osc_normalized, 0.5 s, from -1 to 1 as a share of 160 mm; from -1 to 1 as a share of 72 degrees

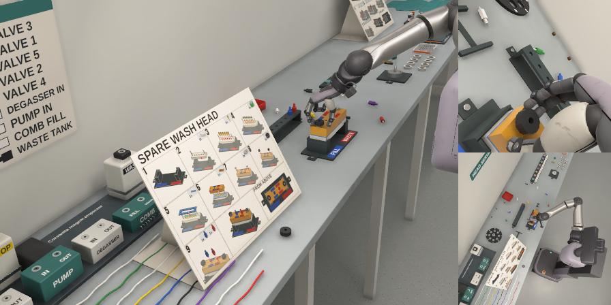R 472 -191 97, -2 0 -100, 99 15 -2, 33, tips 12 16 104, 20 62 105, 5 62 105, -9 34 55. Base. Camera -52 1092 711, 49 -75 -45, -85 -53 -5

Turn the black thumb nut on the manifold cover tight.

[0.005, -0.001, 0.004, 0.002, -0.005, 0.042, 0.84, 0.003, 0.056, -0.004, 0.000, -0.054, 0.000, 0.000, -0.027, -0.003, 0.000, 0.000, 0.000, 0.000, 0.000, 0.000]
